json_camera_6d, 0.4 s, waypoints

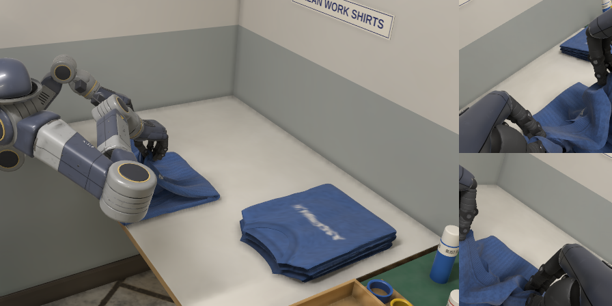R -217 -3 1485, -7 72 69, 71 -45 54, 0, tips 15 38 124, 21 52 126, 5 51 127, -12 47 122, -28 49 109. L -304 -67 1591, 18 92 36, -93 28 -24, 0, tips 16 -38 124, 20 -52 126, 7 -52 126, -13 -47 122, -28 -49 109. Base. Camera 1692, 7 -88 -47
{"right": {"position": [-0.217, -0.003, 1.485], "rotation": [-0.699, -0.532, 0.478, 0.712, -0.451, 0.538], "gripper": 0.000, "thumb": [0.015, 0.038, 0.124], "index": [0.021, 0.052, 0.126], "middle": [0.005, 0.051, 0.127], "ring": [-0.012, 0.047, 0.122], "little": [-0.028, 0.049, 0.109]}, "left": {"position": [-0.304, -0.067, 1.591], "rotation": [0.316, 0.289, -0.904, -0.932, 0.275, -0.238], "gripper": 0.000, "thumb": [0.016, -0.038, 0.124], "index": [0.020, -0.052, 0.126], "middle": [0.007, -0.052, 0.126], "ring": [-0.013, -0.047, 0.122], "little": [-0.028, -0.049, 0.109]}, "base": [0.000, 0.000, 0.000]}

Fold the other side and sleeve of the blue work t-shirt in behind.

{"right": {"position": [-0.234, 0.019, 1.486], "rotation": [-0.697, -0.536, 0.476, 0.713, -0.447, 0.540], "gripper": 0.000, "thumb": [0.021, 0.075, 0.103], "index": [0.019, 0.028, 0.114], "middle": [0.005, 0.038, 0.119], "ring": [-0.012, 0.048, 0.121], "little": [-0.028, 0.048, 0.109]}, "left": {"position": [-0.321, -0.043, 1.598], "rotation": [0.314, 0.281, -0.907, -0.933, 0.269, -0.240], "gripper": 0.000, "thumb": [0.020, -0.075, 0.104], "index": [0.019, -0.030, 0.115], "middle": [0.005, -0.040, 0.119], "ring": [-0.013, -0.047, 0.122], "little": [-0.028, -0.050, 0.109]}, "base": [0.000, 0.000, 0.000]}
